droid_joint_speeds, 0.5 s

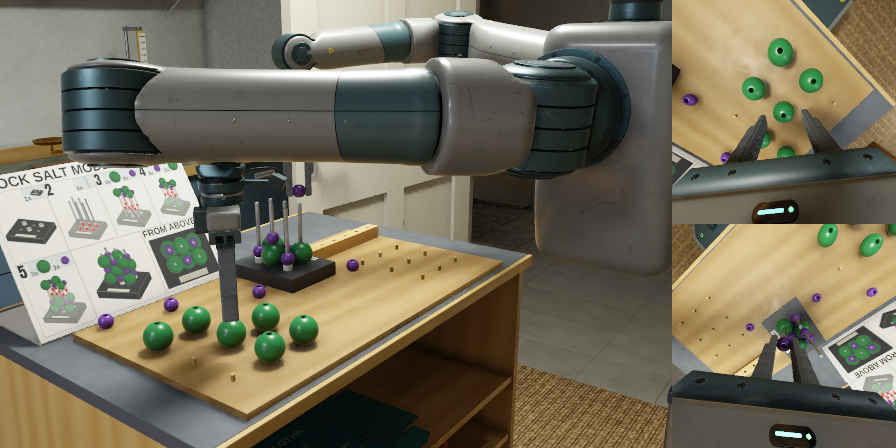R joints 100 16 -98 81 -79 86 -71, 670 -40 197, 0 0 -100, 71 70 0, 25. L joints 95 49 -107 113 -92 77 -68, 552 260 85, 0 0 -100, -74 67 0, 64. Torso joints 750. Base. Camera -219 942 502, 61 -75 -27, -78 -63 -2

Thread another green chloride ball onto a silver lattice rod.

[-0.05, 0.00, -0.02, 0.02, -0.04, -0.04, 0.01, 0.82, -0.09, -0.02, -0.03, -0.04, -0.09, -0.07, 0.00, 0.50, 0.000, 0.000, 0.000, 0.000]
